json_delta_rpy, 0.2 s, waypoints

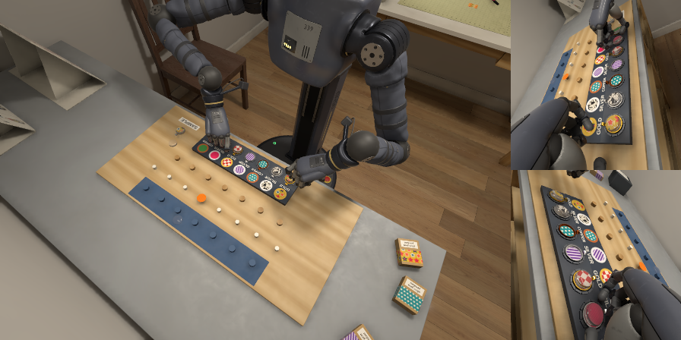R 417 -50 842, 0 0 -100, 60 80 0, 24, tips 17 20 107, 17 74 108, 6 43 70, -10 41 61, -22 40 55. L 375 252 887, 0 -1 -100, -61 79 -1, 24, tips 16 -20 106, 16 -74 107, 6 -44 74, -10 -40 66, -22 -39 59. Base. Camera 785 420 1582, -41 -36 -84, -67 74 1

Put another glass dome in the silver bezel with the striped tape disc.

{"right": {"position": {"x": 0.1, "y": 0.1, "z": 1.0}, "grip": 0.24, "thumb": {"thumb_x": 0.0, "thumb_y": 0.1, "thumb_z": -0.5}, "index": {"index_x": 0.1, "index_y": 0.1, "index_z": -1.0}, "middle": {"middle_x": 0.0, "middle_y": 0.5, "middle_z": 3.9}, "ring": {"ring_x": -0.1, "ring_y": -0.1, "ring_z": 2.0}, "little": {"little_x": -0.1, "little_y": 0.1, "little_z": 2.3}}, "left": {"position": {"x": 0.0, "y": -0.1, "z": 0.0}, "index": {"index_x": -0.2, "index_y": 0.0, "index_z": -0.1}, "middle": {"middle_x": 0.0, "middle_y": 0.0, "middle_z": 0.1}, "ring": {"ring_x": 0.0, "ring_y": 0.0, "ring_z": 0.1}, "little": {"little_x": 0.2, "little_y": 0.0, "little_z": 0.0}}}
